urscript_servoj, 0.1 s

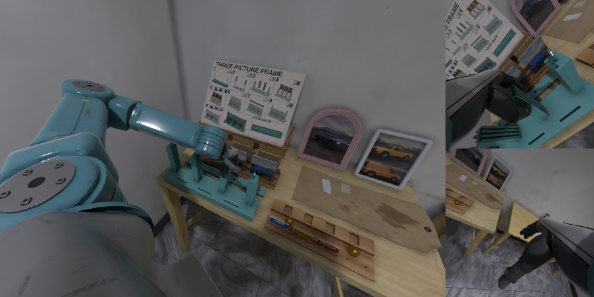R joints 63 90 -46 139 69 -73 53, 395 -334 283, 0 0 -100, 100 0 0, 96, tips 15 -12 123, 21 106 124, 4 106 125. L joints 98 83 -115 129 37 -68 81, 411 402 134, -6 8 -100, -93 -38 3, 28, tips 17 -28 123, 26 -71 125, 5 -71 124. Torso joints 317. Base. Head 51 39. Camera 119 66 604, 49 60 -63, 77 -64 0
servoj([1.1011, 1.5657, -0.8061, 2.4303, 1.2023, -1.2752, 0.9173]) # right
rq_move(0) # right
set_thumb([0.015, -0.012, 0.123]) # right
set_index([0.021, 0.106, 0.124]) # right
set_middle([0.004, 0.106, 0.125]) # right
servoj([1.7104, 1.4524, -2.0024, 2.2440, 0.6462, -1.1855, 1.4215]) # left
rq_move(180) # left
set_thumb([0.017, -0.028, 0.123]) # left
set_index([0.026, -0.071, 0.125]) # left
set_middle([0.005, -0.071, 0.124]) # left
set_torso([0.317])
set_base([0.000, 0.000, 0.0000])
set_head([0.8826, 0.6876])

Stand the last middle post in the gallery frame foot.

servoj([1.1015, 1.5657, -0.8057, 2.4309, 1.2023, -1.2760, 0.9177]) # right
servoj([1.6944, 1.5061, -2.0085, 2.2706, 0.5916, -1.1367, 1.4424]) # left
rq_move(220) # left
set_thumb([0.018, -0.051, 0.114]) # left
set_index([0.024, -0.060, 0.122]) # left
set_middle([0.005, -0.060, 0.120]) # left
set_base([0.000, 0.000, -0.0001])
